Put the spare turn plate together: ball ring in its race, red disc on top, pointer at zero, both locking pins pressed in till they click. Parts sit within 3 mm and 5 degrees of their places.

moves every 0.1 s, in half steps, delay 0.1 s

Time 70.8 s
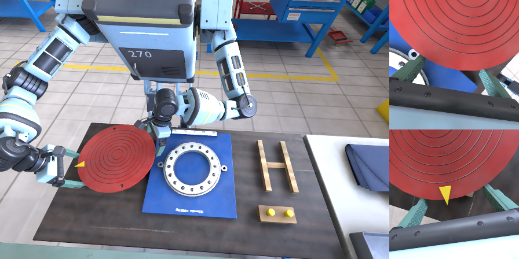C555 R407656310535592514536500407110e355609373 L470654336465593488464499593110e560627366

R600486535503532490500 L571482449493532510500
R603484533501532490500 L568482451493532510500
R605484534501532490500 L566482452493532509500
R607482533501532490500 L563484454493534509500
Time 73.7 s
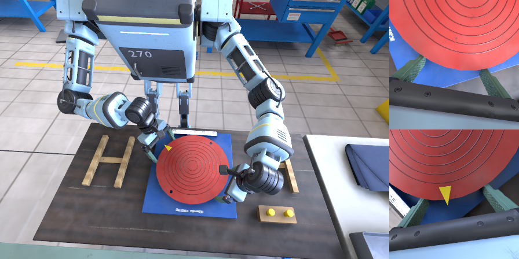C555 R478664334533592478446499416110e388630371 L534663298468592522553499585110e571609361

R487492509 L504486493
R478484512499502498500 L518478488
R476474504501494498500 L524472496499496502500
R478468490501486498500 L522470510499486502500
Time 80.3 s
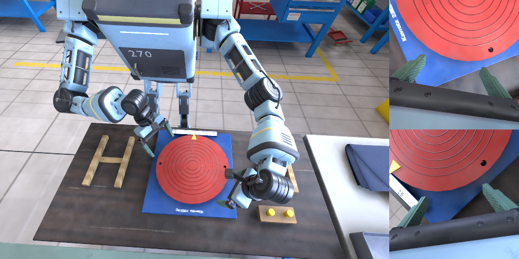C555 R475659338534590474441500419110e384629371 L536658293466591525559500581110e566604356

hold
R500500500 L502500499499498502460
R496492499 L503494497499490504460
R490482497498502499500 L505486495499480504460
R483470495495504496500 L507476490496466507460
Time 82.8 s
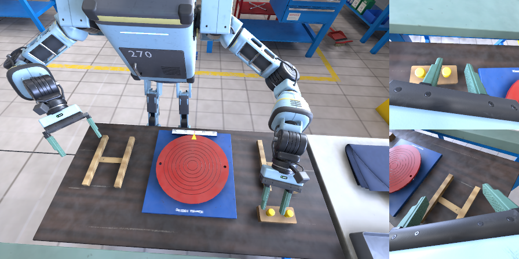C555 R411632321547565440421499438110e331611407 L567646271483564425403501523046e594611388

L504502499
hold
hold
L502514501
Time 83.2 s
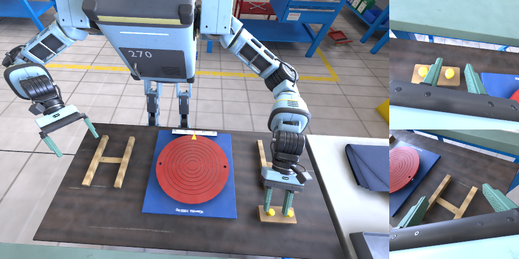C555 R410632321547564439421500439110e330611408 L568646271485564425402500519046e594612388

L504528499502498501500
L504538499
L502536499
L500534500
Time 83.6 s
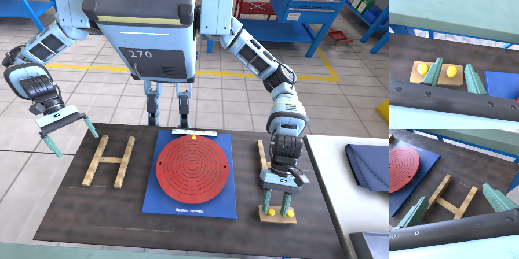C555 R410632321547564439421500438110e330611407 L569653271486565425402500518046e593614388

L499526502
L499516502
hold
hold
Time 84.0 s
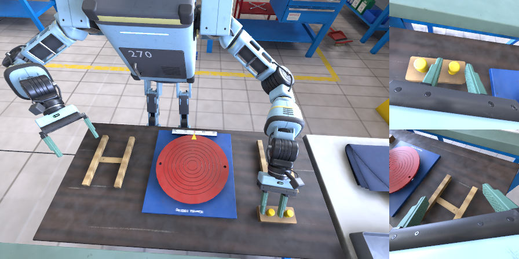C555 R410632321547564439421500438110e330611407 L569657271486565425402500518046e592616388

hold
L500500500500500500460
L500500500500500500460
L500500500500500500460
L500500500500500500468
hold
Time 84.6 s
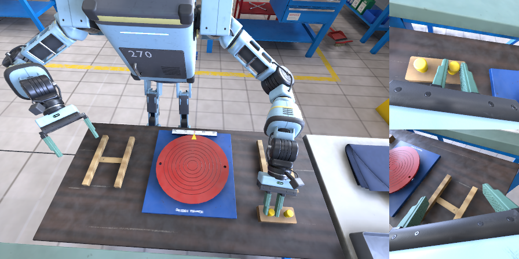C555 R410632321547564439421500438110e330611407 L569657271486565425402500518021e592616388

hold
L501490498
L501476498
L495458503500502500500
L485444508500504500500
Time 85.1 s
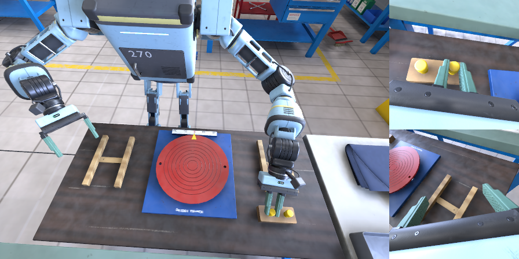C555 R410632321547564440421500438110e330611407 L569654271486565425402500519020e593614388

L460446516500510500500
L427468529500518500500
L406484538500522500500
L399492542500524500500
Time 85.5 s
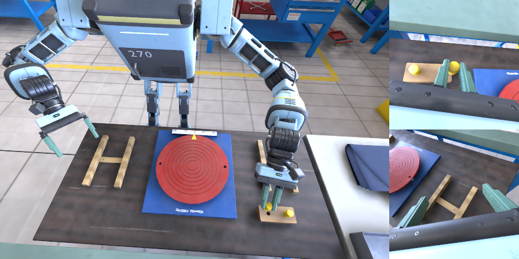C555 R410632321547564439421500438110e330611407 L558645276479564426404500528020e595612390

L399492542500526500500
L399492542499526502500
L399490542501526502500e492504491
L399492542502524501500e489506487
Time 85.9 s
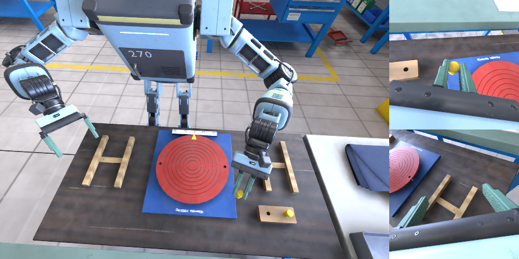C555 R410632321547564440421500438110e330611408 L536643285465564431411500545020e594614389

L399490542500524500500
L398494544500526500500
L401490542500524500500
L401492542500524500500
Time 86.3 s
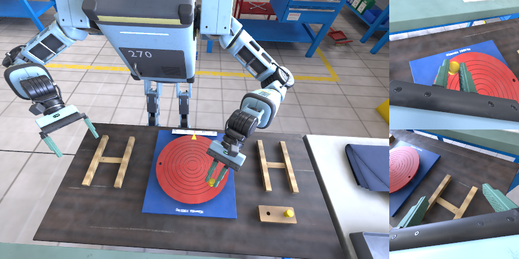C555 R410632321547564439421500438110e330611407 L514641294454564439421500561020e589617385

L405494542500522500500
L407500540502516501500
L412504537501510502500
L417506535499508502500
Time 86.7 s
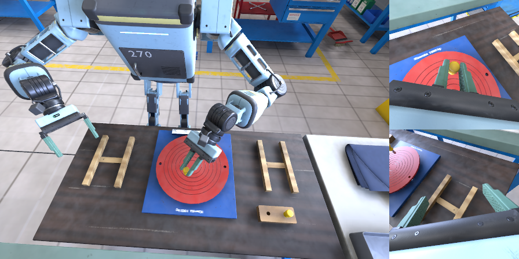C555 R410632321547564439421500439110e330611407 L494640303446565446430500571020e581623380

L420510533e454528481
L424512532e451528482
L436510528
L453508520
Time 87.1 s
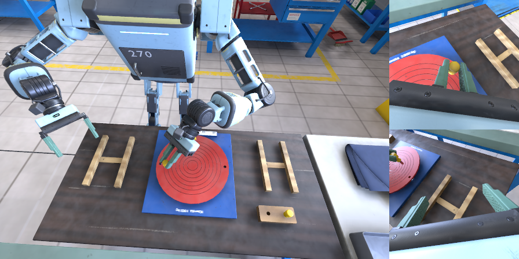C555 R410632321547564439421500439110e330611408 L477642311444564448432500573020e571629377

L470504512
hold
hold
hold
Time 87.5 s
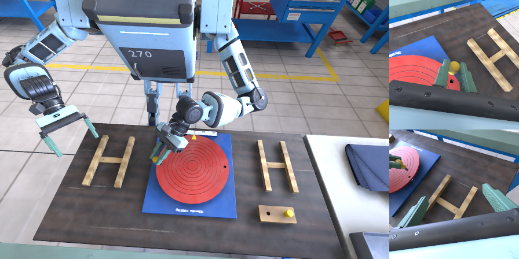C555 R410632321547564440421500438110e330611408 L471643313444564447432500573020e568631376

hold
L502510509
L501518517
L503522520
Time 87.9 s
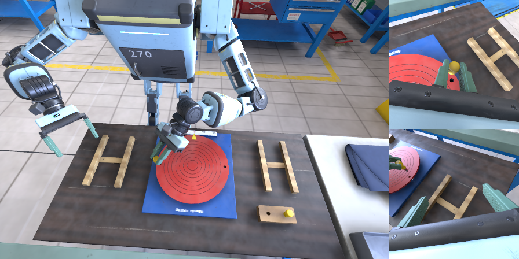C555 R410632321547564440421500438110e330611408 L472645314444564448432500573020e569632377

L504524516
L502524509
L499522504
L500520500
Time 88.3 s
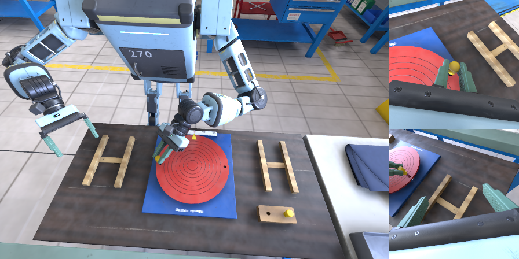C555 R410632321547564439421500438110e330611408 L472649317444564447432500573020e569634381

L500516500
L500510500
hold
hold
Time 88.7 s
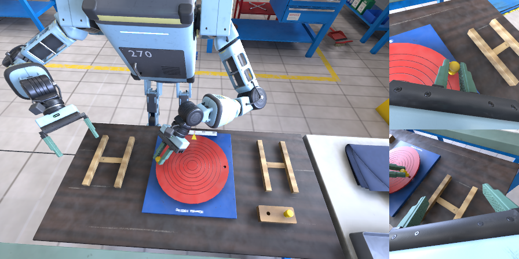C555 R410632321547564439421500439110e330611408 L472651317444564448432500573020e570635381

L501502498501500498500
hold
hold
L501510498
L501516498
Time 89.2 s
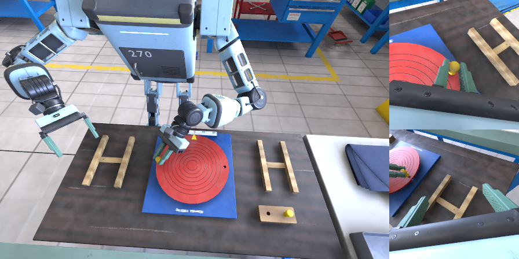C555 R410632321547564439421500438110e330611408 L472651317444564448432500573020e569635381

L501522498
L501522498
L501526498
R499502498 L501528498
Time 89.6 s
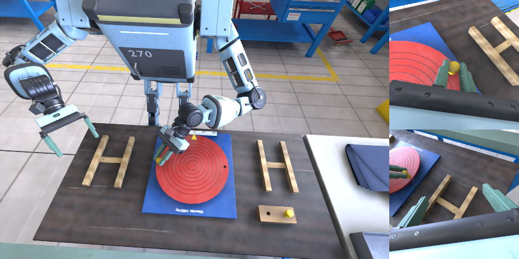C555 R410632321547564439421500438110e330611408 L472654317443563447432500573020e570635383

L501526498
hold
hold
L501512498503500497526
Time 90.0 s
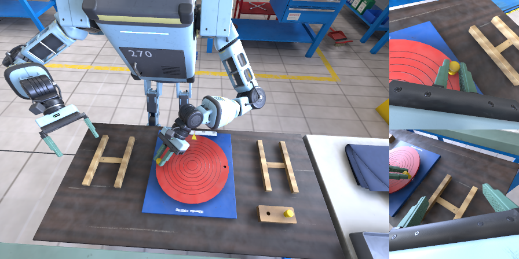C555 R410632321547564439421500438110e330611408 L472655317443563447432500573020e570636383

L501506498
L499498496
hold
hold
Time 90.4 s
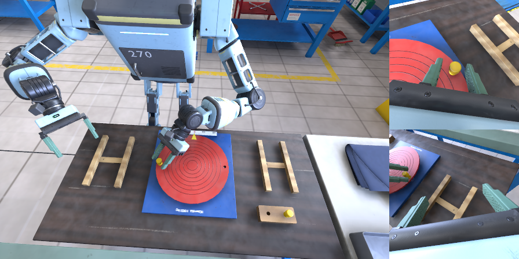C555 R410632321547564439421500438110e330611408 L472655316444564448432500573046e569636383

L501498502
L503484503
L510468503500498500500e513484491
L532456497500494500500
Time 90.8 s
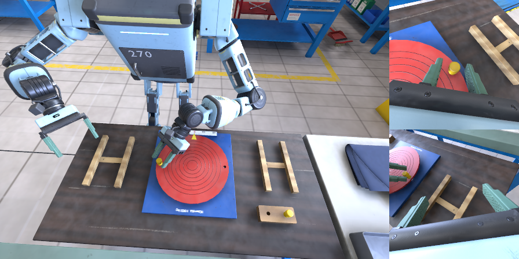C555 R410632321547564439421500438110e330611408 L473652317444564447431500573046e570634382

L558456487500490500500
L581470471500486500500
L597488459500484500500
L602498454500482500500
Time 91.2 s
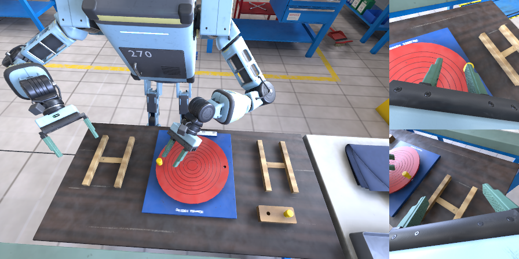C555 R410632321547564439421500438110e330611408 L489645311450564442425500566046e580627384

L602498454500480500500
L602498454500480500500e545462523
L604498455500480500500e542460520
L604496455500480500500e536464521
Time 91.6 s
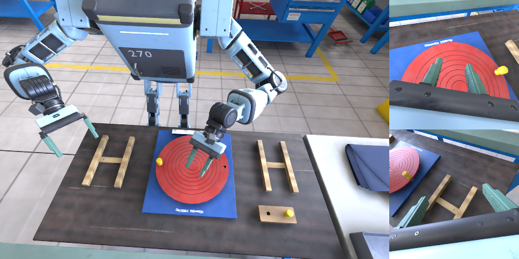C555 R410632321547564439421500438110e330611408 L512645301459564436416500554046e590619390

L602498454500480500500e530468519
L602496454500482500500
L604498457501482498500
L604496457499480498500
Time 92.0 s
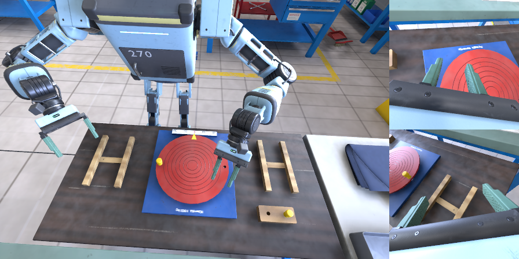C555 R410632321547564439421500438110e330611408 L534644292468565431409500542046e596613393

L602498456500480500500
L604498455500480500500
L604498455500480500500
L604500457500480500500
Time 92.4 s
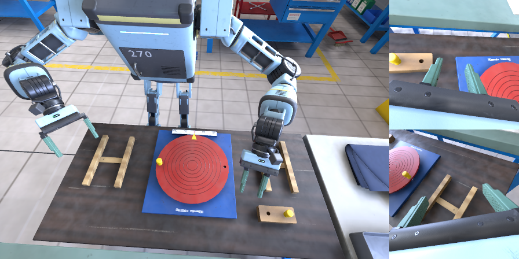C555 R410632321547564439421500438110e330611408 L557644282479565427404500528046e598610394

L602504456498480499500
L599508460498482499500
L590510463501482498500
L568510472501486498500
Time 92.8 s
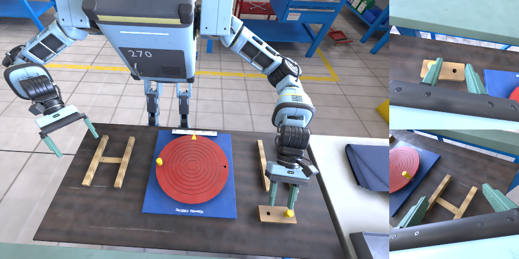C555 R410632321547564439421500438110e330611408 L578645273489564424401500514046e597609391

L545508482500492500500
L521504491500496500500
hold
hold
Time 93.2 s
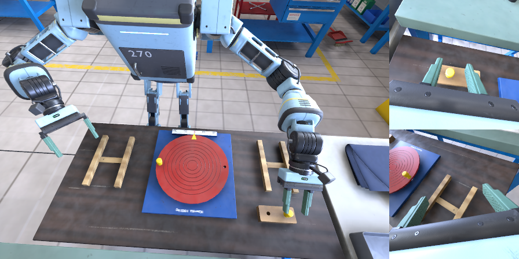C555 R410632321547564439421500438110e330611408 L584646270492565424401500510046e596610389

L500516500
L502530499
L502538499500498500500
L502536499
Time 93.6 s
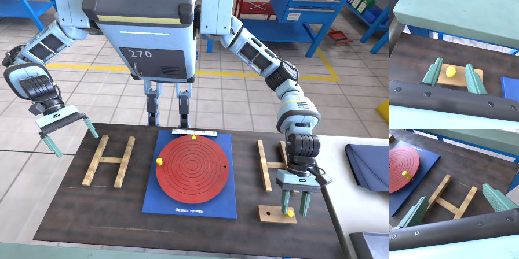C555 R410632321547564439421500438110e330611408 L584651270492564424400500510046e595612389

L502534501
L502528501
L500516500
hold
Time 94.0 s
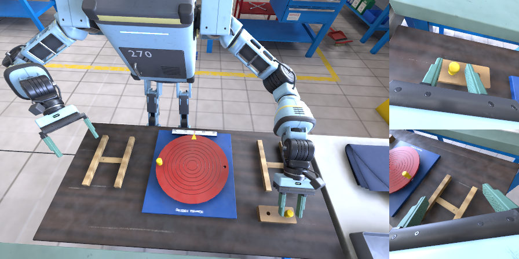C555 R410632321547564440421500438110e330611408 L584657270493565424400500510046e593614389

L500500500
hold
L500500500500500500460
L500500500500500500460
L500500500500500500460
hold
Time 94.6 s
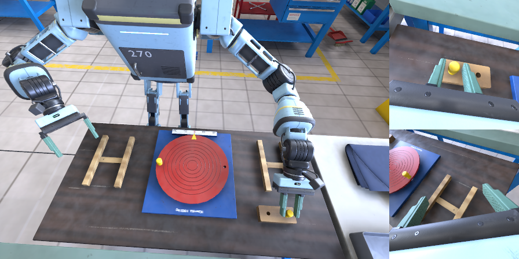C555 R410632321547564439421500438110e330611408 L584657270493564424400500510021e593614389

hold
hold
L500496500
L500484500
L498468499e512480501
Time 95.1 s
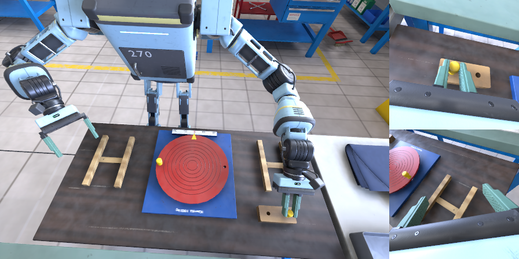C555 R410632321547564440421500438110e330611408 L584656270493564424400500510020e594614389

L490450506500502500500e517474505
L479440517500506500500
L454450537500512500500
L430472555500516500500
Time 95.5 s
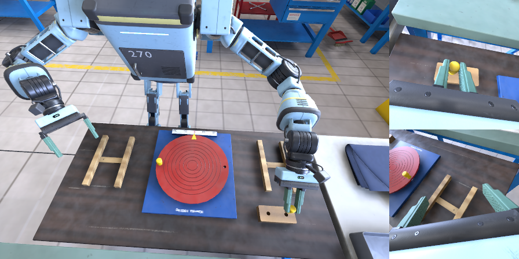C555 R410632321547564439421500438110e330611408 L579645274490564424401500514020e598608392

L417484566500518500500
L412484567500518500500
L412486567502518501500
L414488567502518501500
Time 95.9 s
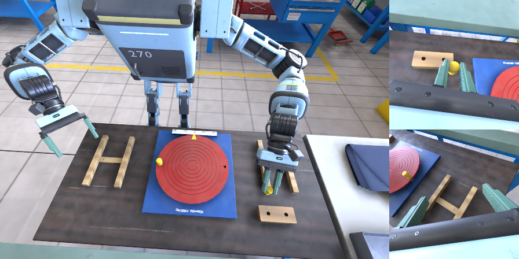C555 R410632321547564439421500438110e330611408 L561641288481564426403501526020e603603400

L419494564499516502500
L422500563499514502500
L427508558500510500500
L433512552
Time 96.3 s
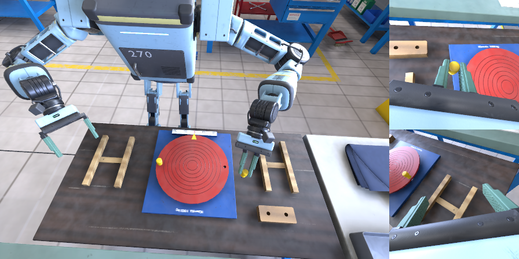C555 R410632321547564439421500438110e330611408 L545641302473564428406501535020e605602404

L449512540502502501500e497512503
L468510526e498506501
L484506512
hold
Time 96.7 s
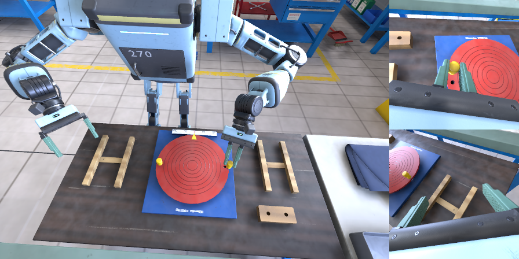C555 R410632321547564439421500438110e330611408 L537643308473565429407500536020e604604405

hold
hold
L498508508
L496518515
L496526520
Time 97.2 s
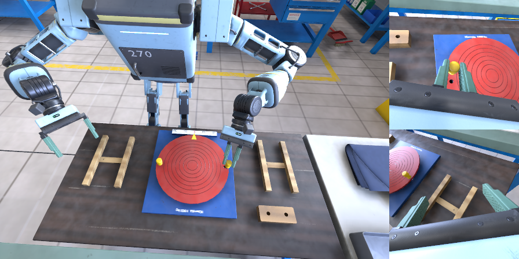C555 R410632321547564440421500438110e330611408 L536644309473565429407500536020e604605406

L497526518499502502500
L497524510
L499522504500500500500
L500520500
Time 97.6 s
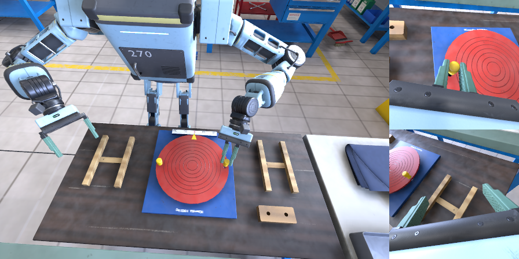C555 R410632321547564439421500438110e330611408 L536650312472564429407500537020e604606408

L500518500
hold
L498504499
L498500499
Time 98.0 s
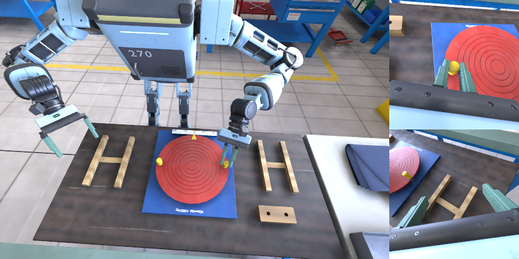C555 R410632321547564440421500438110e330611408 L536653312472564429407500536020e603607408

hold
hold
L498506499
L498514499
L498520499
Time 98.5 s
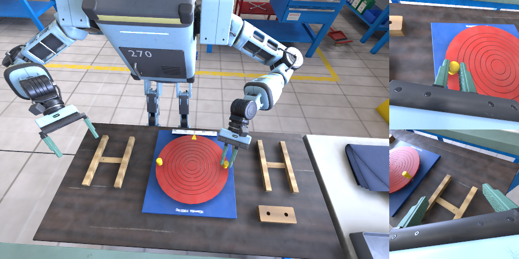C555 R410632321547564439421500438110e330611408 L536653312472564429407500536020e603608408

L498522499
L498528499
L499532502
hold
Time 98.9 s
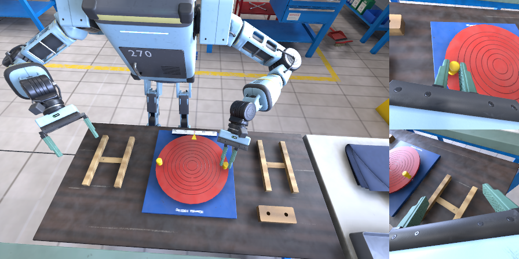C555 R410632321547564439421500438110e330611408 L536655312472563427407501537020e603610409

hold
L499514502506500500540
L499508502506500500540
L498504501504500499540
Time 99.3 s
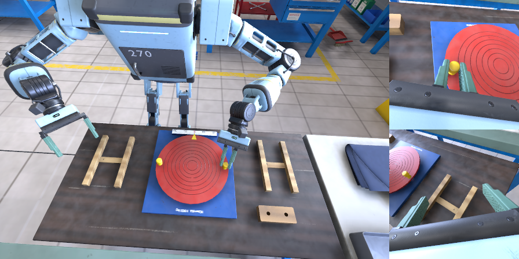C555 R410632321547564440421500439110e330611408 L536656313472564428407500537028e603610409

L499494498500500500529
L500498500
L502498501
L503486503
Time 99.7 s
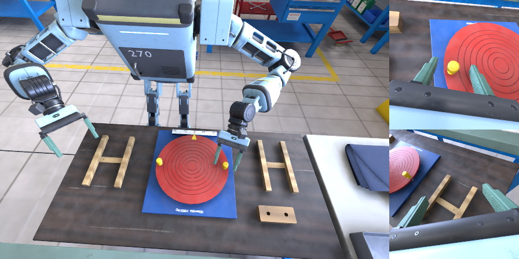C555 R410632321547564439421500438110e330611408 L536656312472564429407500537065e603610409

L502470507
L504450514e519450499
L510432517500502500500e526428503
L513424520500506500500
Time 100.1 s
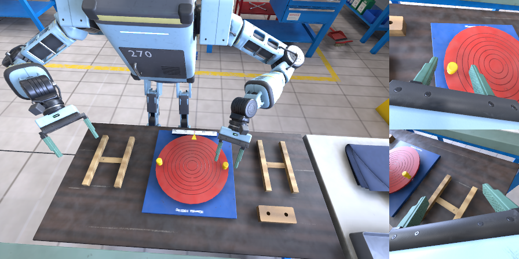C555 R410632321547564440421500438110e330611408 L537648314472564428407500537065e606600409

L514428523500508500500
L513444518500506500500
L509464513500504500500
L505482505
